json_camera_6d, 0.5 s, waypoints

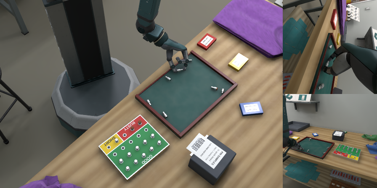R 160 -107 1384, 18 95 27, 97 -22 12, 13, tips 14 27 124, 15 67 125, 7 44 74. Camera 1133, -1 -54 -84
{"arm": {"position": [0.160, -0.107, 1.384], "rotation": [-0.173, -0.237, 0.956, 0.968, -0.218, 0.121], "gripper": 0.013, "thumb": [0.014, 0.027, 0.124], "index": [0.015, 0.067, 0.125], "middle": [0.007, 0.044, 0.074]}}

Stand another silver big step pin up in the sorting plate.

{"arm": {"position": [0.164, -0.102, 1.378], "rotation": [0.255, -0.685, 0.682, 0.966, 0.209, -0.152], "gripper": 0.011, "thumb": [0.015, 0.029, 0.124], "index": [0.015, 0.066, 0.126], "middle": [0.007, 0.044, 0.072]}}
